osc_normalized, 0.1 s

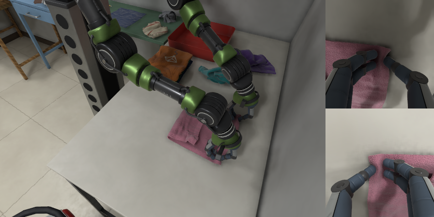R 648 -277 19, 0 0 -100, -100 -2 0, 12, tips 0 -15 146, 12 14 146, -12 14 147. L 671 -65 19, 1 1 -100, 99 -10 1, 11, tips 0 15 146, 12 -13 146, -12 -13 146. Base. Camera 608 -660 659, -28 59 -76, 90 44 0

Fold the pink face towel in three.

[-0.012, 0.005, -0.005, 0.000, 0.000, 0.000, 0.93, 0.000, 0.009, 0.000, 0.000, -0.008, 0.006, 0.000, -0.008, 0.000, -0.012, 0.001, -0.002, 0.000, 0.000, 0.000, 0.96, 0.000, 0.000, 0.000, 0.000, 0.010, -0.001, 0.000, 0.000, 0.000, 0.000, 0.000, 0.000]
